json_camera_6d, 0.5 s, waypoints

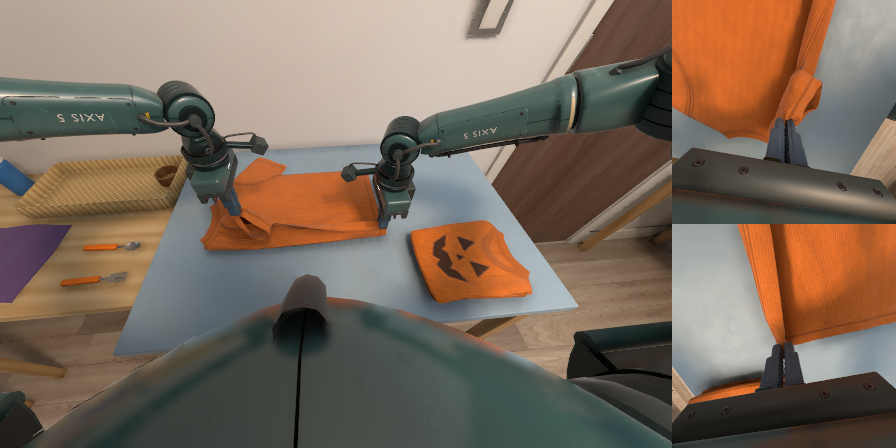R 108 -7 562, 0 61 79, -10 -78 61, 4. L -213 -33 510, 1 62 78, 10 78 -62, 3. Base. Head -6 52. Camera 488, 0 -62 -78
{"right": {"position": [0.108, -0.007, 0.562], "rotation": [-0.995, 0.081, -0.062, -0.102, -0.784, 0.612], "gripper": 0.004}, "left": {"position": [-0.213, -0.033, 0.510], "rotation": [0.995, -0.084, 0.060, 0.103, 0.777, -0.621], "gripper": 0.003}, "base": [0.000, 0.000, 0.000], "head": [-0.100, 0.902]}

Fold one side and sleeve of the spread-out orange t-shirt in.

{"right": {"position": [0.108, -0.010, 0.574], "rotation": [-0.994, 0.082, -0.066, -0.106, -0.785, 0.611], "gripper": 0.000}, "left": {"position": [-0.218, -0.049, 0.555], "rotation": [0.995, -0.080, 0.054, 0.097, 0.776, -0.623], "gripper": 0.006}, "base": [0.000, 0.000, 0.000], "head": [-0.105, 0.897]}
